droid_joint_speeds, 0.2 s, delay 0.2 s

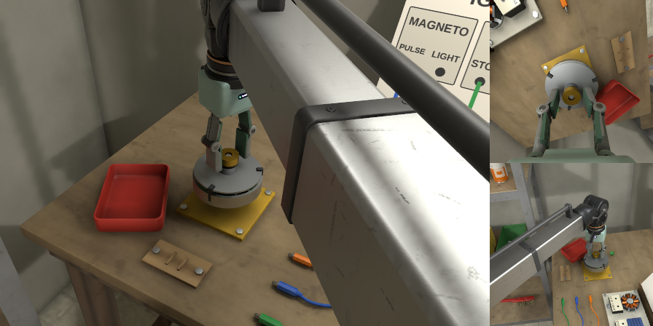R joints 51 91 187 178 0 -91 -26, 569 -641 105, 0 0 -100, 43 90 0, 42. Torso joints 589. Base. Camera 363 -194 481, 29 -72 -62, -91 -41 5

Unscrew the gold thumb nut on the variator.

[0.00, 0.00, -0.002, -0.001, -0.01, 0.00, 2.21, 0.56, 0.000, 0.000, 0.000, 0.00]
